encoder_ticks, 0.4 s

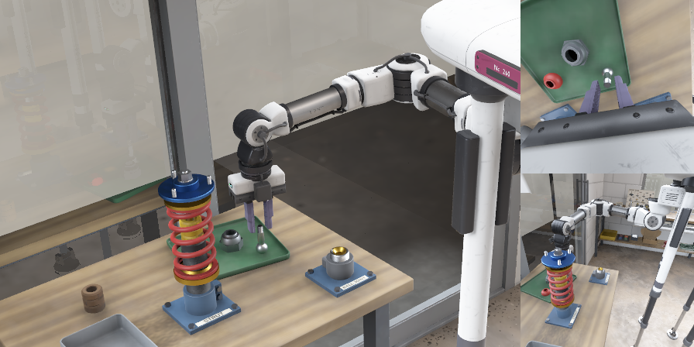R joints 4 92 -95 100 -89 84 -83, 597 373 75, 0 1 -100, 0 -100 -1, 28. Torso joints 561. Base. Camera -935 875 991, 85 -28 -44, -35 -93 -7
2091,3099,962,3191,1036,3002,1099,28,561,0,0,2048

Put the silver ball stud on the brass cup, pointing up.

2091,3096,959,3192,1033,2999,1100,7,561,0,0,2048
